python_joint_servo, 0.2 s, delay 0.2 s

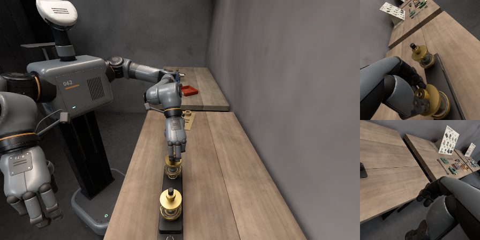R joints 85 104 -78 113 -103 68 -121, 530 -346 200, 0 0 -100, 90 -43 0, 62, tips 17 7 124, 27 86 125, 6 86 125, -13 40 67. L joints 70 43 -59 97 66 -63 24, 634 -14 143, 1 1 -100, -72 69 0, 19, tips 17 -29 123, 25 -64 124, 6 -66 124, -13 -40 61. Torso joints 634. Base. Camera 890 -379 564, -45 72 -52, 84 54 2
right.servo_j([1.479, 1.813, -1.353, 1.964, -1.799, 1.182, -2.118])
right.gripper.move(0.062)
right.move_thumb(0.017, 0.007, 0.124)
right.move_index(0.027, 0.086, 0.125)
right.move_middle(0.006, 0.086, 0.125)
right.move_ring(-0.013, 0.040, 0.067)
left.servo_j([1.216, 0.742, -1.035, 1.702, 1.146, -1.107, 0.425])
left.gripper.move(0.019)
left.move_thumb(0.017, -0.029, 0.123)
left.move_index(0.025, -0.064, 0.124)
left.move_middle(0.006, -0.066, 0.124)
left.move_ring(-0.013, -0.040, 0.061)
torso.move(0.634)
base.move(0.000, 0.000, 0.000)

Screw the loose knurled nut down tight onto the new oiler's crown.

right.servo_j([1.478, 1.813, -1.354, 1.962, -1.798, 1.181, -2.120])
right.gripper.move(0.063)
right.move_ring(-0.013, 0.040, 0.066)
left.servo_j([1.293, 0.585, -0.903, 1.278, 1.735, -1.310, -0.734])
left.gripper.move(0.005)
left.move_thumb(0.017, -0.036, 0.122)
left.move_index(0.025, -0.062, 0.124)
left.move_middle(0.006, -0.062, 0.123)
left.move_ring(-0.013, -0.041, 0.057)
